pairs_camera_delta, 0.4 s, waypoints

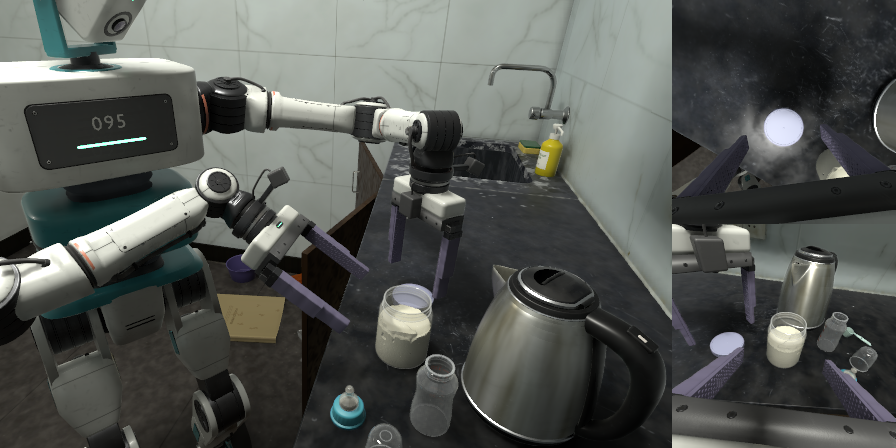R 22 109 652, 79 61 6, -26 43 -86, 128. L 145 88 761, -4 89 45, 49 41 -77, 116. Camera 482, 3 -89 -45

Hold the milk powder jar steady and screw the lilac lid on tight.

R: position x=+0 y=+0 z=-1 rotation rx=+0.0 ry=-0.1 rz=+0.0 | L: position x=+0 y=-1 z=-1 rotation rx=+0.0 ry=+0.2 rz=+0.0 grip=-9
